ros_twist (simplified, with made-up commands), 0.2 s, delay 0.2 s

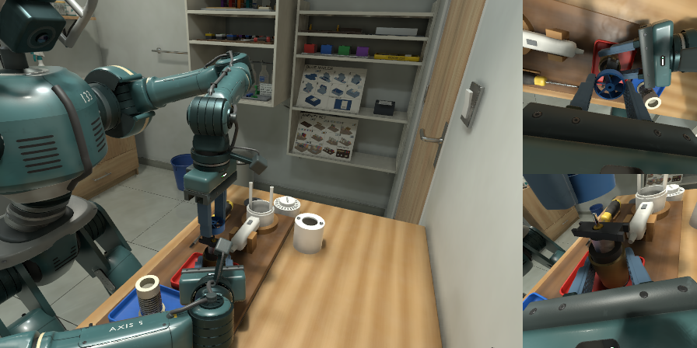R 426 32 66, -46 83 -30, 87 49 0, 45. L 429 30 165, -1 -1 -100, 0 -100 1, 44. Base. Camera 691 -402 508, -32 84 -43, 93 37 3

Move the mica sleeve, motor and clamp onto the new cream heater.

right_twist: {linear: {x: -0.002, y: 0.000, z: 0.025}, angular: {x: 0.00, y: 0.00, z: 0.00}}
right_gripper: {position: 0.033}
left_twist: {linear: {x: 0.066, y: 0.028, z: -0.002}, angular: {x: 0.00, y: 0.00, z: 0.00}}
left_gripper: {position: 0.032}
cmd_vel: {linear: {x: 0.000, y: 0.000}, angular: {z: 0.00}}
